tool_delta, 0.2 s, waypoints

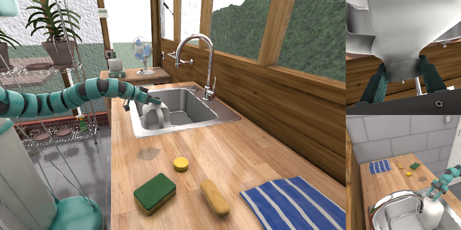R -90 356 817, 70 50 51, -59 0 81, 46. Camera 1485, 0 48 88, 100 0 0

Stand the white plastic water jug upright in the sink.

R499501498500500500522
